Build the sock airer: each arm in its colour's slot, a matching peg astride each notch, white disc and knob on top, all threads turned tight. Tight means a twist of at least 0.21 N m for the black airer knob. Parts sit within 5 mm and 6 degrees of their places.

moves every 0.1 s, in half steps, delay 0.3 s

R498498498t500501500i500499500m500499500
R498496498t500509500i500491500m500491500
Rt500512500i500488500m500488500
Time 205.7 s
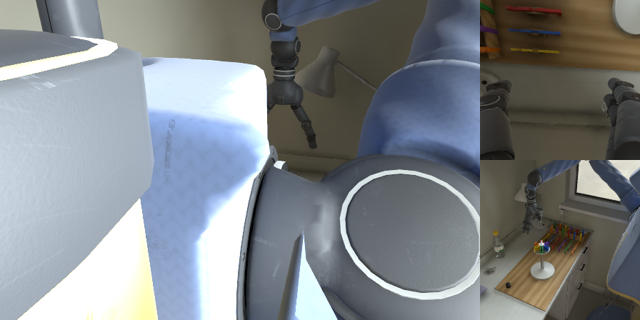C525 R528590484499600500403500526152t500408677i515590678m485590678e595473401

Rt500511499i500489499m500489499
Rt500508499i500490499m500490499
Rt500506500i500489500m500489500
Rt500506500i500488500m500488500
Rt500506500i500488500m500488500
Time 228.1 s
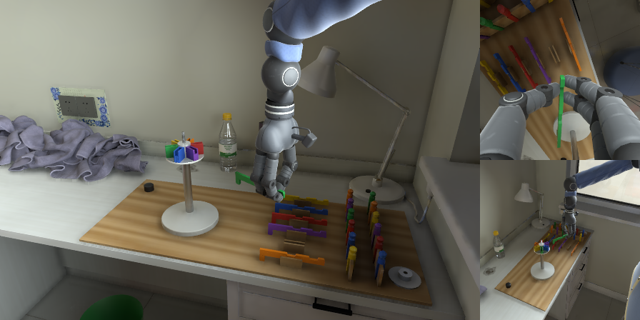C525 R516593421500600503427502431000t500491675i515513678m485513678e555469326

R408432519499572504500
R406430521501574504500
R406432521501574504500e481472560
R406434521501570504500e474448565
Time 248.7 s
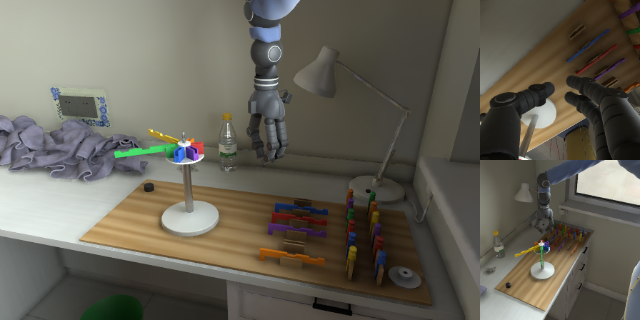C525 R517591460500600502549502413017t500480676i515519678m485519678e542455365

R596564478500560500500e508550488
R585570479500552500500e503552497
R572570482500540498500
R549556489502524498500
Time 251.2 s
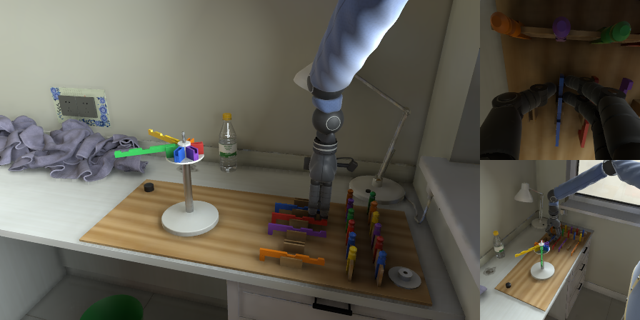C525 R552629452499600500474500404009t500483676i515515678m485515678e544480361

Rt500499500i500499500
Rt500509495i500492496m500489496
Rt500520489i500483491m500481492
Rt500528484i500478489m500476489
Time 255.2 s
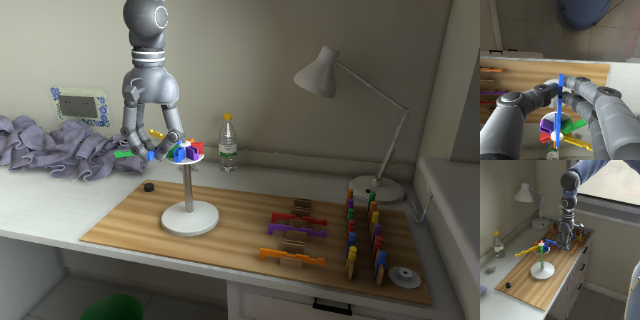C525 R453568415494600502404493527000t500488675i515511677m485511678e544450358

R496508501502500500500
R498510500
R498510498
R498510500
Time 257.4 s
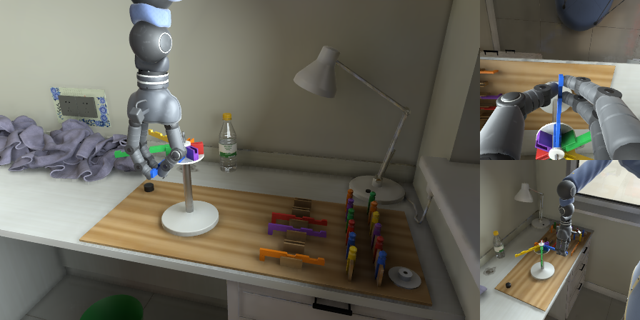C525 R453579417493600500404493527003t500487676i515512678m485512678e544456362

Rt500495500i500505500m500505500
hold
hold
hold
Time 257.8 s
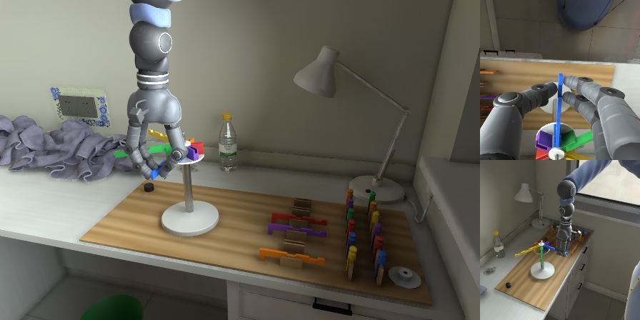C525 R453579417493600500404493527010t500483676i515516678m485516678e544456362

R498494498t500499500
R498472498t500499501e502482489
R503450497500498500500
R535440490500488498500
R572446484500476498500
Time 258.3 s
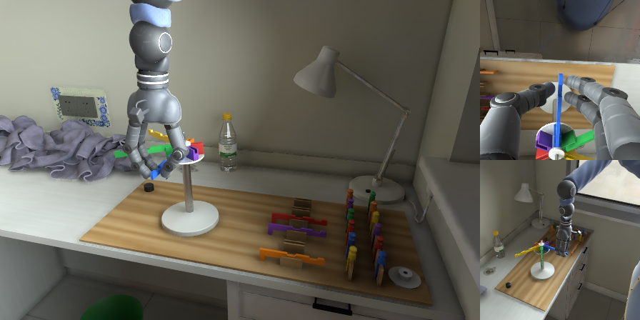C525 R453579417493600500404493527016t500480676i515518678m485519678e544456362

R600474479502462500500e537502391
R614506478502452498500e537518391
R613536481503446495500e530530405
R609552482503442495500e522536417
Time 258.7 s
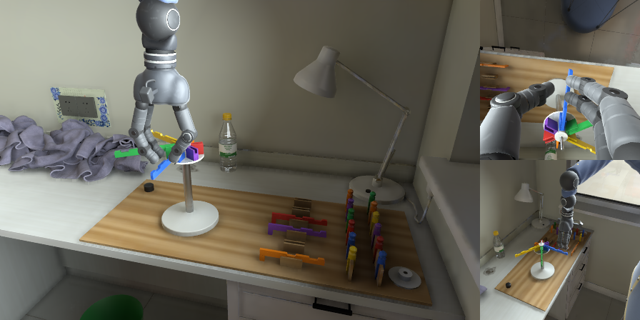C525 R461568415494600500402494518017t500480677i515519678m485519678e547451351

R602560481503438495500e518536424
R602564479503434495500e512534436
R600568479503432495500
R598570480503432495500
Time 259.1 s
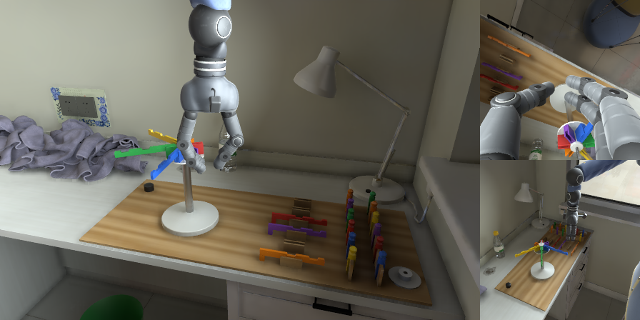C525 R485574411494600500402494480017t500480677i515519678m485519678e553456331

R598574480503434495500
R596574482503438495500
R596576480503442495500e502518473
R592578481503446495500
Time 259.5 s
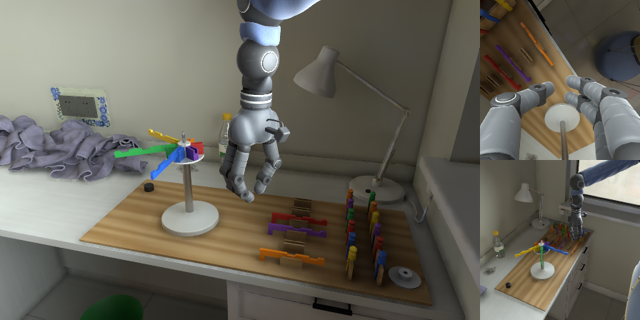C525 R507589407496600499423496436017t500480677i515519678m485519678e556462319

R583578485503454495500
R570578484502464498500
R547566489502478498500
R523550495502490498500e497528507
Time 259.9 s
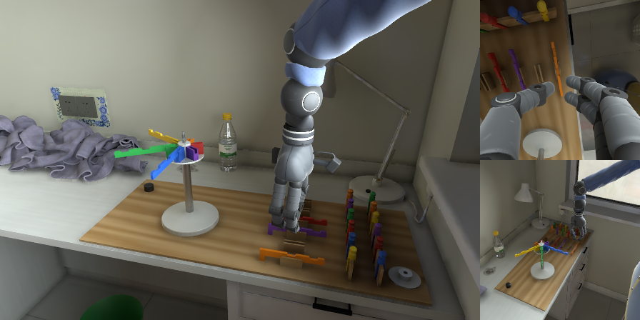C525 R528605404498600500457499410017t500480677i515519678m485519678e556467313

R508526498
hold
hold
hold
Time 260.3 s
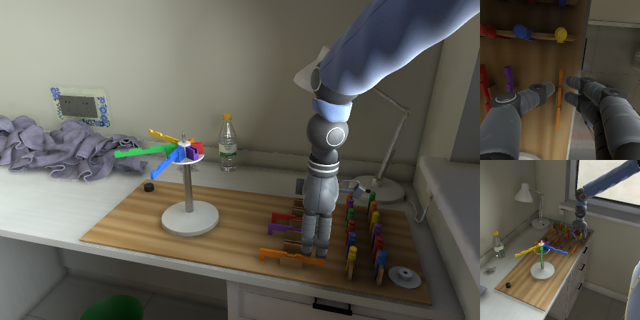C525 R539620402499600500474499403017t500480677i515519678m485519678e556472314

R496512499e499516504
R496528499e499526504
R498534498e498526511
R498526500e498518511
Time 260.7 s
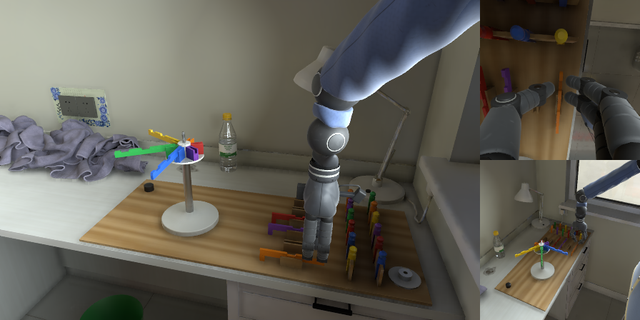C525 R539622402499600500474500403017t500480677i515519678m485519678e556473314

R498514498e499514504
hold
R496496499
Rt500505500i500497500m500496500
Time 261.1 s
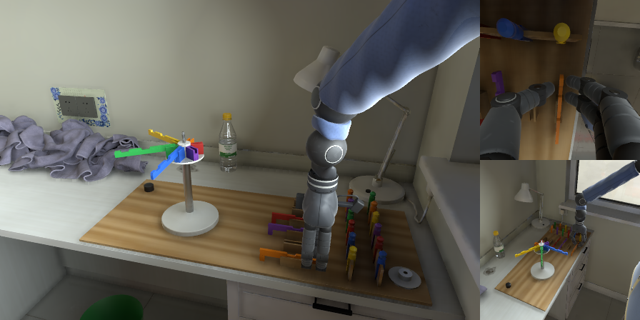C525 R539628402499600500474500403017t500480677i515519678m485519678e556477315

Ri500496500
Rt500505500i500496500m500495500
Rt500505500i500496500m500495500
Rt500505500i500496500m500495500
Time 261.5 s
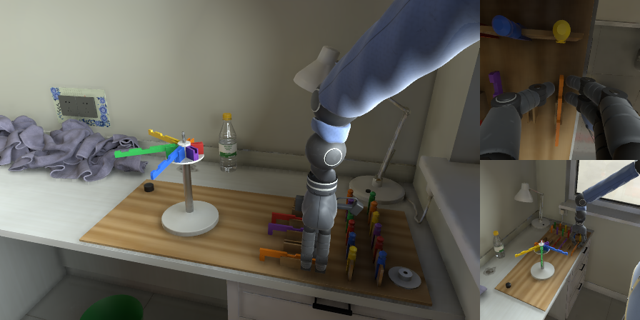C525 R539629402499600500474500403015t500481677i515518678m485518678e556478315

Rt500505500i500496500m500499500
Rt500501499i500499500
Rt500512494i500492496m500491496
Rt500522488i500483492m500481492
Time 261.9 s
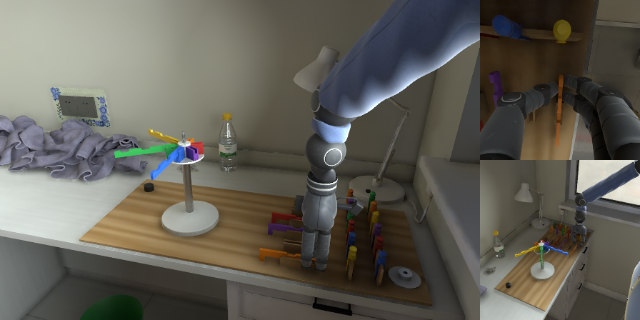C525 R539629402499600500474500403004t500487677i515513678m485513678e556478315

Rt500529483i500478489m500476488
Rt500528484m500477489
hold
hold
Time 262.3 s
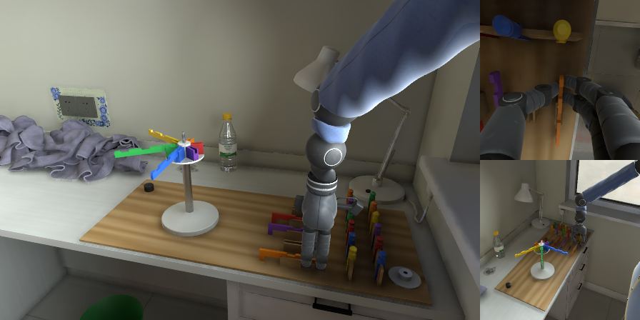C525 R539629402499600500474500403001t500489676i515512677m485512678e556478315

hold
hold
R500496498
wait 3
R498474498
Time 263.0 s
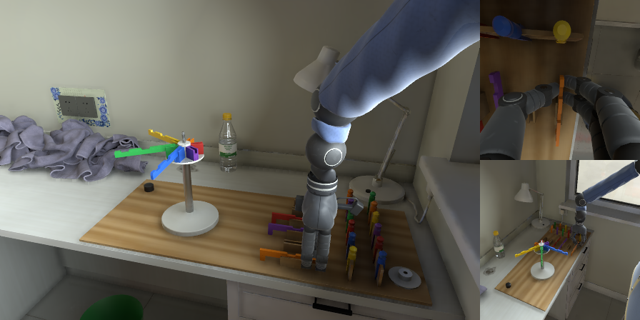C525 R539629402499600500474500403000t500490676i515512677m485512678e556478315

R494448501
R487422513500494498500
R475408526500488498500
R460406548500480498500
R448412561498472500500e497474552
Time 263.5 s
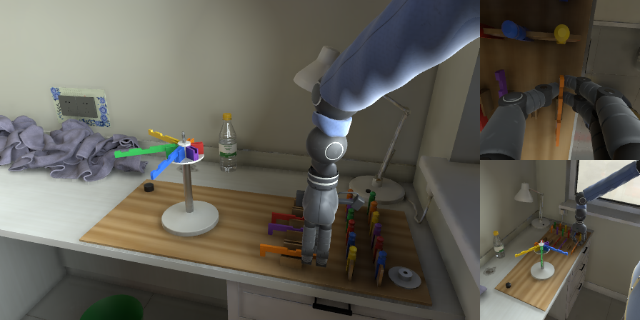C525 R539624402499600500474500403000t500490676i515512677m485512678e556476313

R443418572498466498500e495470569
R441422575498462498500e492470574
R439424575498458498500e487474581
R439424573498456498500e484470584
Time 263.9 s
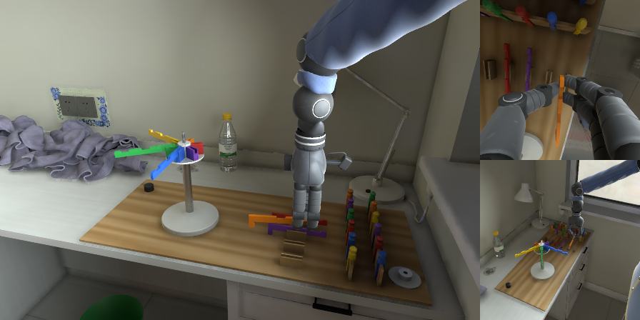C525 R532606411500600501488501401000t500490676i515512677m485512678e556472316

R437424574498454498500e481466586
R437428574498454498500e479466581
R437428574498452498500e474466584
R436426578498450498500e470464587
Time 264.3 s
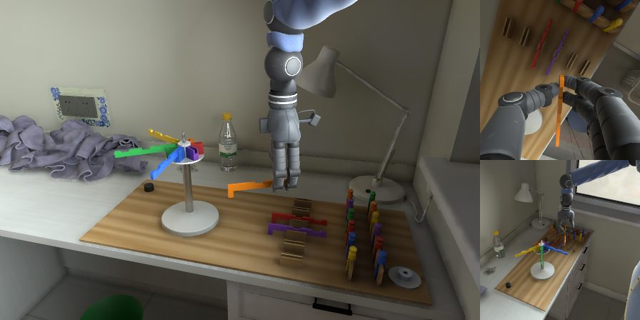C525 R520590427502600500518499402000t500490676i515512677m485512678e554465332

R438430578498450498500e466458586
R435436576498452498500
R435438576498454498500
R432440581498454498500t500526485i500478489e449460591
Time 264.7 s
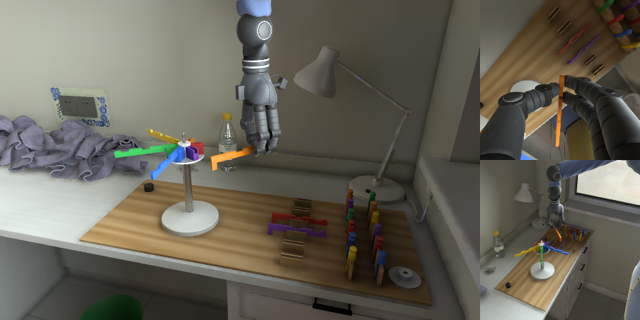C525 R507575443503600499551498414000t500490676i515512677m485512678e548457350

R431446583496456499500e436438597
R429456586498458498500e424424597
R429472586498464500500e421438594
R432490581498468500500e426468589
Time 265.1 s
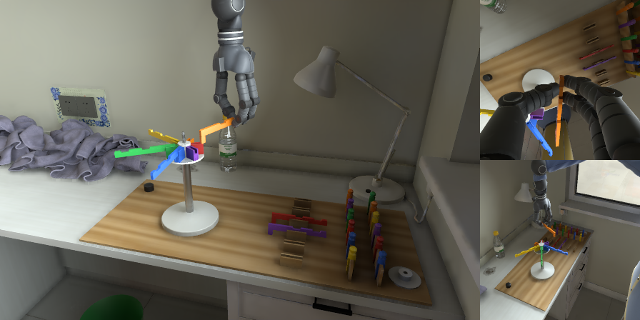C525 R494562460504600498578496437000t500490676i515512677m485512678e539447369

R441518573500472500500
R449544563500476500500
R466554539500484500500
R481548517
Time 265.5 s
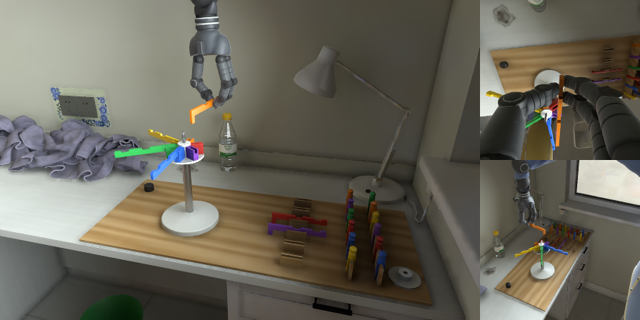C525 R479557478505600497592494461000t500490676i515512677m485512678e522434390

R492530502
R497508497502500500500
hold
hold
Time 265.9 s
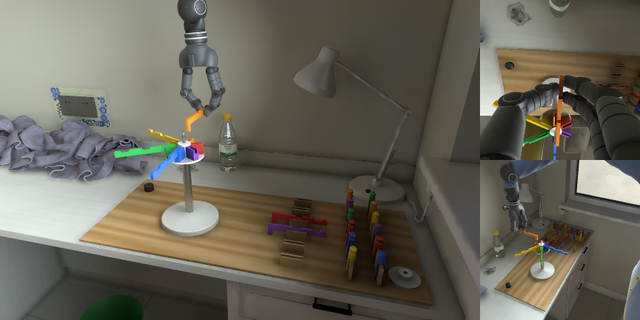C525 R472567488506600497596494473000t500490676i515512677m485512678e514439401

R496504499
R496508501498498500500
R498512498m500476488
R498510498
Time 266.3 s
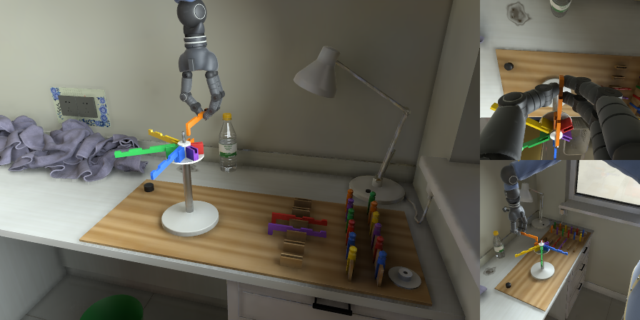C525 R471568488506600497596494473000t500490676i515512677m485512678e514440401

R497510497
R497510497
R497510495
R497512495502500500500
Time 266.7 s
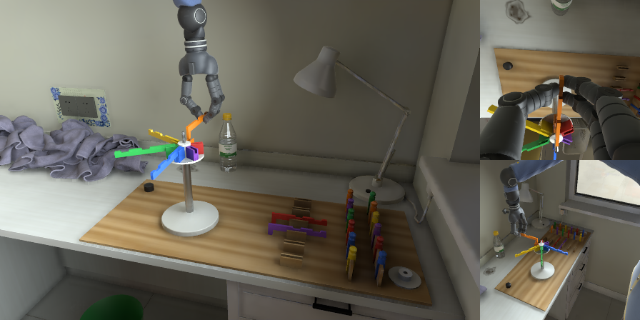C525 R471571488505600496596494474000t500489676i515512677m485512678e513442402

R497514495
R497516495502500500500
R497514497
R497512497504500499500
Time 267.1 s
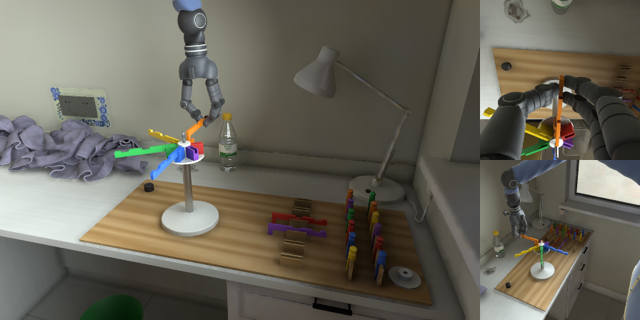C525 R471574488505600497596494474000t500489676i515512677m485512678e514444402

R497508497
R497506497
hold
hold
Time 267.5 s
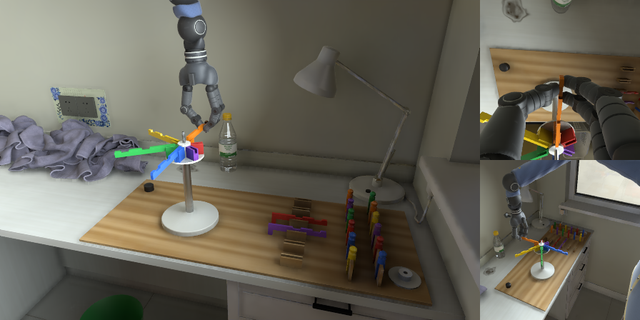C525 R471578487506600498596494474000t500489676i515512677m485511677e515446402

hold
Rt500514494i500488495m500488495
Rt500499500i500499500m500499500
R498498498t500499500i500501500m500501500
Rt500498500i500503500m500503500
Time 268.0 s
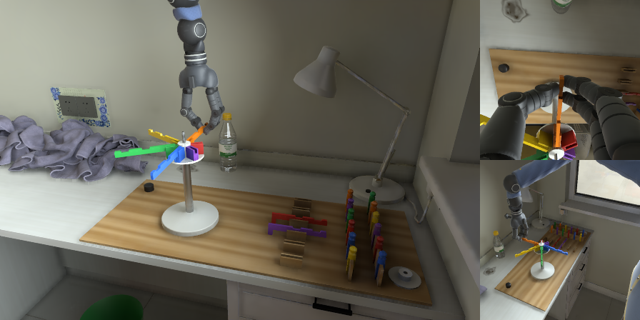C525 R471579487506600499596494474000t500489676i515512677m485511677e515446402

Rt500498499i500504499m500504499
Rt500494500i500505500m500505500
Rt500494500
hold
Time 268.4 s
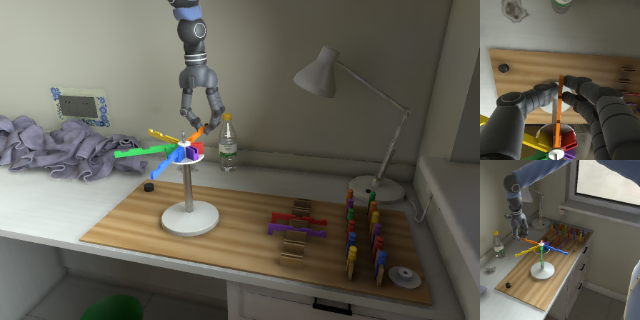C525 R471579487506600499596494474005t500487676i515514678m485514678e515446402

R498484498
R498462498e496480499
R511444485500506500500
R535438465502516500500
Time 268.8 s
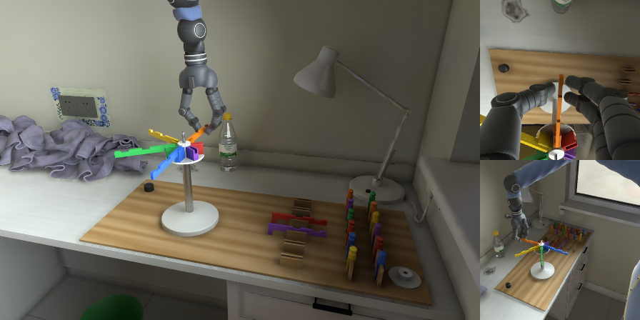C525 R471579487506600499596494474015t500481676i515518678m485518678e515446402

R563454445502526502500
R583482430500534502500
R590510426500542502500
R587530429502548502500e560532423
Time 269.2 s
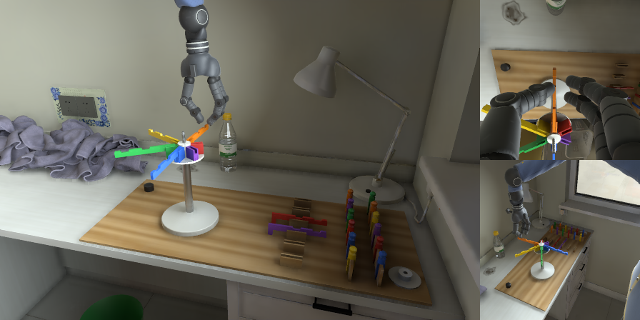C525 R475569484506600500595494469016t500480676i515518678m485518678e519441396

R581544431502552502500e553534427
R581552431502556502500
R579556431502558502500
R579558431502560502500
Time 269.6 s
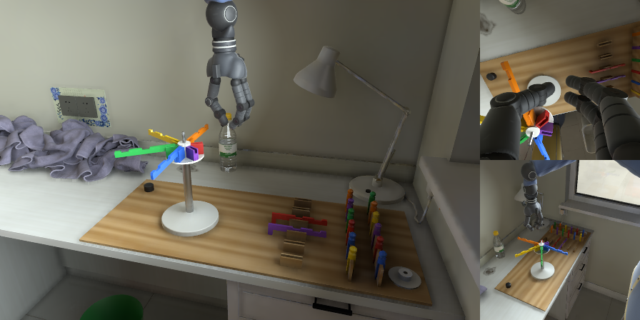C525 R493570469504600500582496443016t500480676i515518678m485518678e533444378

R577562433502560502500
R576564436502558502500
R574564436502556502500e528542434
R574564436500556502500e525538437
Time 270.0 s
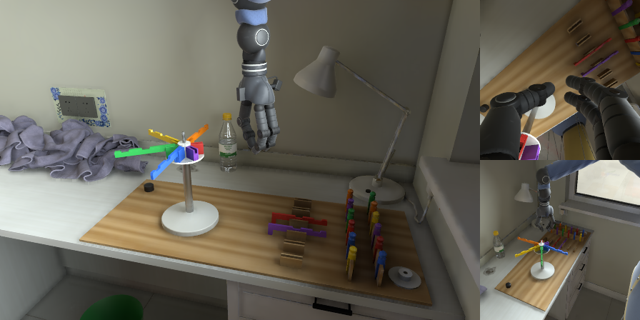C525 R511583455502600500551499414016t500480676i515518678m485518678e543453362

R574566436502552502500e520542442
R572568439502546500500e518542445
R567570442500540500500e513540458
R560574448500534500500e507540470
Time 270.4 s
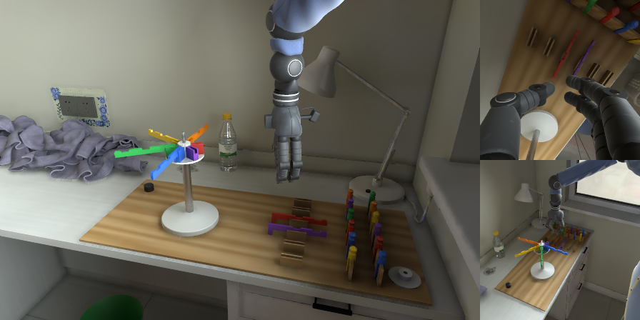C525 R529599440500600500505500400016t500480676i515518678m485518678e551464344

R545568461502524500500e506540480
R525552476502512500500e503542485
R510532488e501534494
R501512494
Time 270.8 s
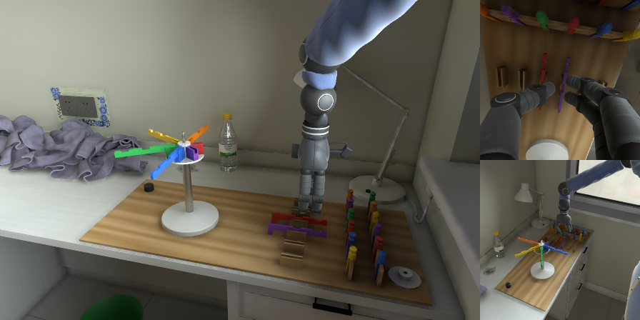C525 R542613430499600500480500402016t500480676i515518678m485518678e553470337

hold
hold
R498496498
R498506498500502500500
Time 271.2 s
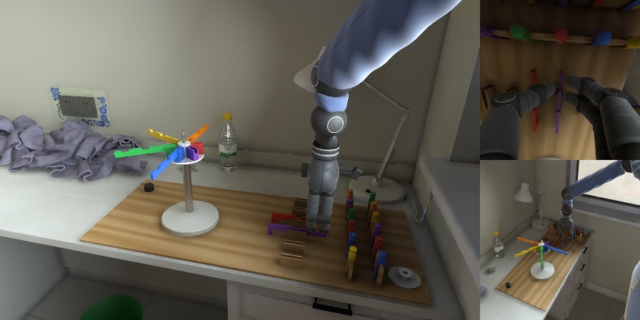C525 R546622427499600500475500403016t500480676i515518678m485518678e553476335

R496520501
R494530501
R496530499
R495522497
